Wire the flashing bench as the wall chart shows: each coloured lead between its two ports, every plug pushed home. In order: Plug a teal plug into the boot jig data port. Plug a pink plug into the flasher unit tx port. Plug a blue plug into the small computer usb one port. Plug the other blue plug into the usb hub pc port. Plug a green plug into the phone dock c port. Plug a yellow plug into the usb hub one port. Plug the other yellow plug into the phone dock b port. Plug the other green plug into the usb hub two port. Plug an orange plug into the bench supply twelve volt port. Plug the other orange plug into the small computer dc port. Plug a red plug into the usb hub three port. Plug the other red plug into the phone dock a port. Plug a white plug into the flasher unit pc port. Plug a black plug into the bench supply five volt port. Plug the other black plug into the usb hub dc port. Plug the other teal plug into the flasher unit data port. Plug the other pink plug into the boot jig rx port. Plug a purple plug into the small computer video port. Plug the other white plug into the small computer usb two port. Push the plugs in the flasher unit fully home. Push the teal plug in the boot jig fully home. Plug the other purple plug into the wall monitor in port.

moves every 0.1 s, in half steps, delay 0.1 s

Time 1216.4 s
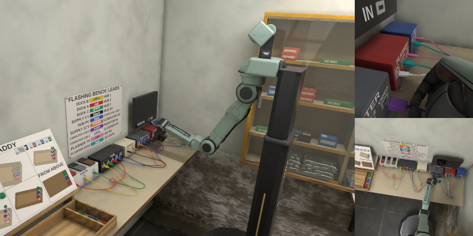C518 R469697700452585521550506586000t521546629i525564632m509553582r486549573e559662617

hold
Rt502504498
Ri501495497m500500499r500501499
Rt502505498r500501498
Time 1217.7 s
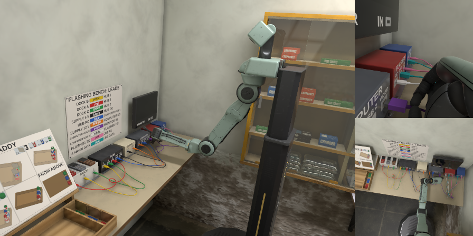C518 R470696700467581549553473580000t521546629i525564632m508553580r486550571e556662613

R500500500500500500500
Rm500500501r500500501
R500502500504500499500
R501504502505500496500m500500501
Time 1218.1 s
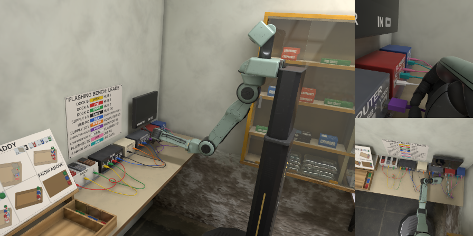C518 R470697700467580549553473580000t521546629i525564632m508553581r486550572e555662613

hold
R497500503
R493500504
R493500504
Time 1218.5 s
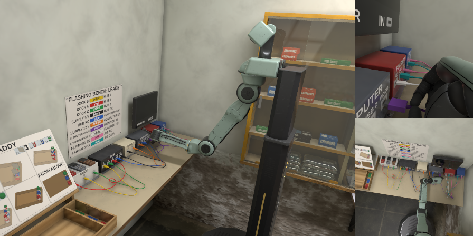C518 R470697701468580551553470580000t521546629i525564632m508553582r486550572e555661613

R494498502
hold
hold
Rt502504498
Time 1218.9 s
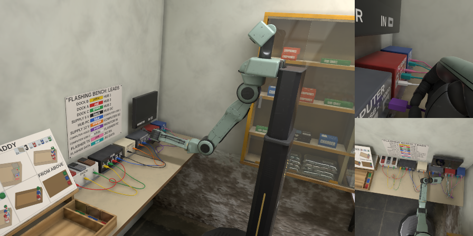C518 R469697701468580551553470579000t521546629i525564632m508553582r486550572e554661613

R496500501502500499500t502505498i501495497m500500499r500500499
R496500501508500498500t502506497i501494496m500500497r500501498
R494500502513500494500m500500496r500501497
R494500502516500491500r500501497
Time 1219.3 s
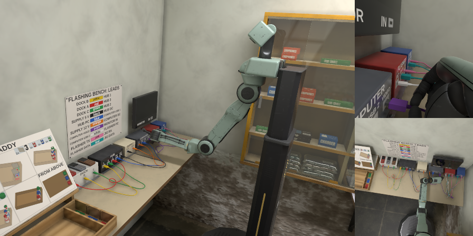C518 R469697701469579553553468579000t521547629i525564632m508553581r486550571e554661613

R494498502517500493500m500501497
R494500500517500493500i501493496r500501498
R494500500514500492500
R494500502509500495500m500500499
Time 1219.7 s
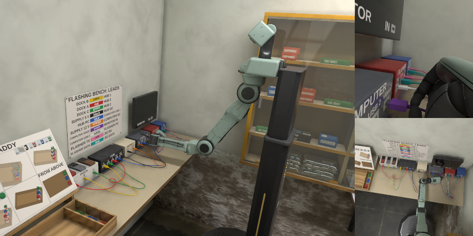C518 R469697701473573562551456574000t520547629i525564632m508554577r486552568e552660612

hold
hold
hold
R490498503496500501500t503509496i502491495
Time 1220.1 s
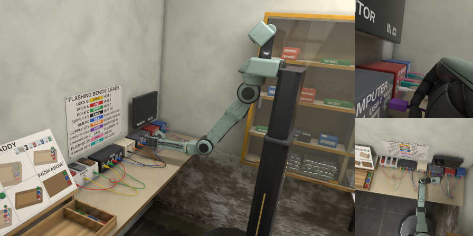C518 R469697701475571565550452572000t520547629i525564631m508554576r486552567e551660612

R487498506493500504500i502490494
R485496506488498508500t503510495
R486496508482498510500
R486496510478500511500
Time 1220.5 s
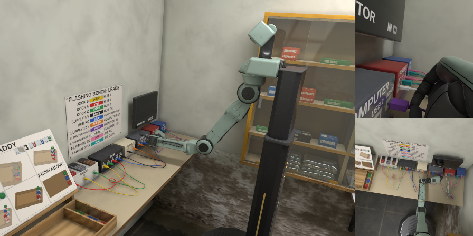C518 R468697701473574561551457575000t520547628i525564631m508554576r486552567e551660612

R486498508476500511500
R485498506486500508500
R489498505495500504500
hold
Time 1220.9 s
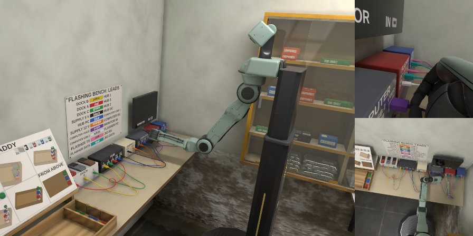C518 R467697702468580551554471579000t520547628i525564631m508554576r486552567e552659614

hold
R494500502t503508496i502492495m500500501r500499501
R499500498t502502498i500499497m500500502r500498505
Rt502494500i499507499m500499507r500499506
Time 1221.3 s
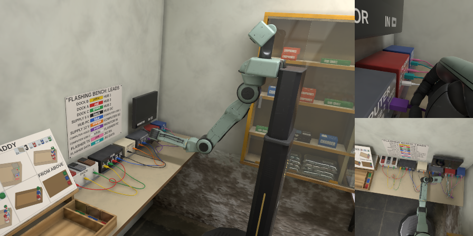C518 R467697702467580550554472580000t521547628i525564631m508554576r486552568e552660614

Rt502491501i499510500m500497511r500497509
Rt501491501i499509500m500497508r500498508
Rt500496501m500498505
R502498499t499500500i499500500m500502503
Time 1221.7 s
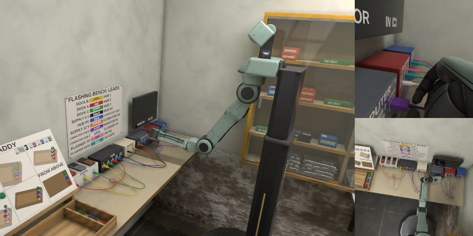C518 R467697701467580550553472580004t522539629i524573631m508551586r486548577e552660614

R504486499t500501500i500498500m500502503
R507472496
R518456490i500499500
R534450488498500499500
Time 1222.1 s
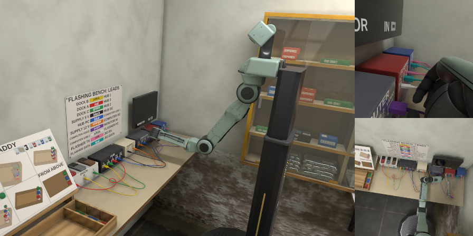C518 R468694701467580550553472580005t522539629i524573630m508552589r486548580e553660614

R561458501491496497500
R586474514484494494500
R597490519479492494500
R597504517477492494500
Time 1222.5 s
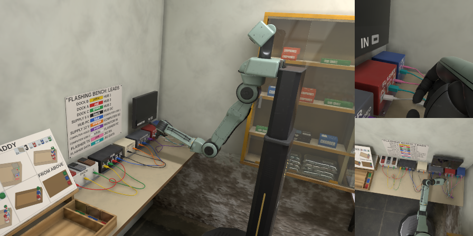C518 R480685701468584543551477583004t522539629i524573631m508552590r486548580e562665612

R596518513479492492500
R593528510481492491500
R592534508478492490500
R588540507478492490500
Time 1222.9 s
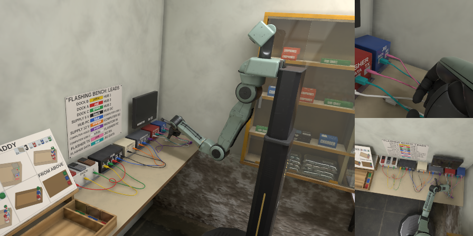C518 R501689704470592527544488589004t522539629i524573631m508552590r486548580e575669611

R567558507480492489500
R542570506483494491500
R520546503490496495500
hold
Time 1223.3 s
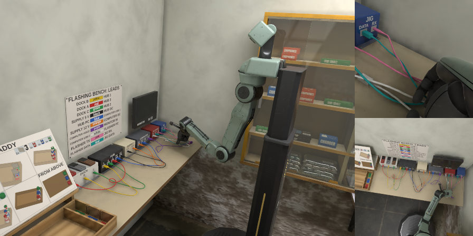C518 R516701705476597511537499593004t522539629i524573631m508552590r486548580e582670611

R502500499499500498500
hold
hold
R498500501
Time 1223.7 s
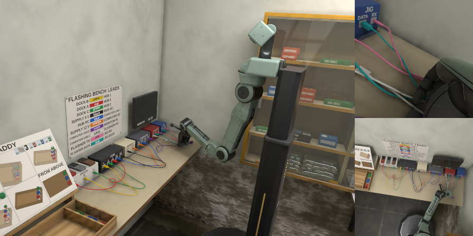C518 R517703705477597509537500593004t522539629i524573631m508552590r486548580e582670611

hold
hold
R500514500
R500524500
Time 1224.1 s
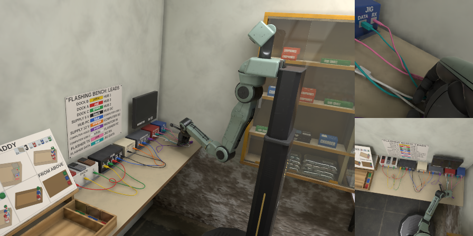C518 R517703705478597509537500593004t522539629i524573631m508552590r486548580e582670611

R500518500
R502512499
Rt500500501
hold
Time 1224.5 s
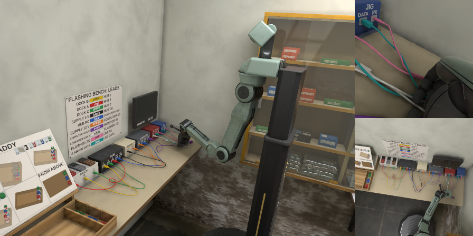C518 R517705705477597509537500593004t522539628i524573630m508552590r486548580e582670611

Rt500499501
Rt500503501i500497501
Rt500504501i501496501
Rt500500501i501496501
Rt500498500i501495500
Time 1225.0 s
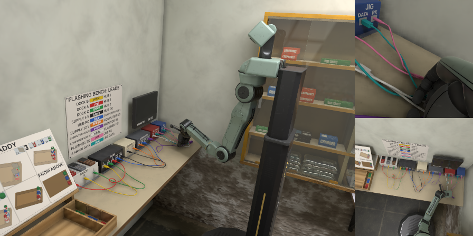C518 R517705705477597509537500593002t523541628i524571631m508552590r486548580e582670611

Ri500495500
Ri500495500
Rt500501500i500499499
Rt500500501i500501500
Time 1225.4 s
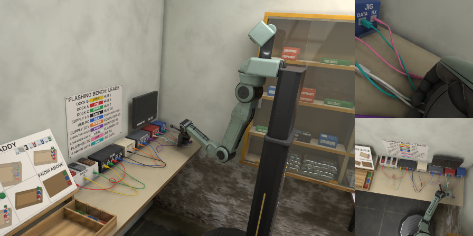C518 R517705706477597510537499593000t523540628i525566630m508552590r486548580e582670611

Rt500503501
Rt499505501
hold
Rt499500501
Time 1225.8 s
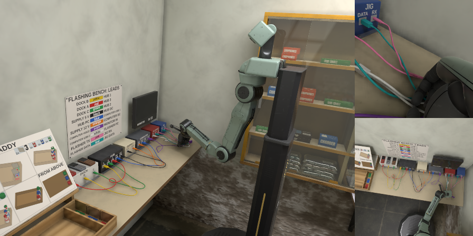C518 R517705705477597509537500593000t523542628i525567630m508552590r486548580e582670611

Rt500501500i500498500m500500499r500500499
Rt500498501i500499501m499500500r500500501
Ri500496501r500500501
Rt499499501
Ri499500500
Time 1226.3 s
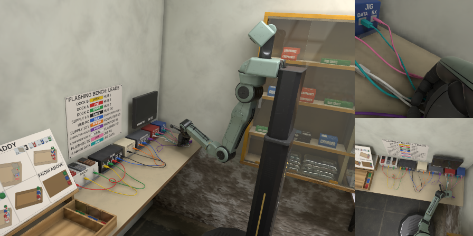C518 R517705705477597510537499593000t523543628i525565631m507552589r486548580e582670611

Rt500503500i500498499m501500499r500500498
Rt500501501i500499500m501500500r500500499
Rt500504501i500500501
Rm500500501
Rt499504500i500501500
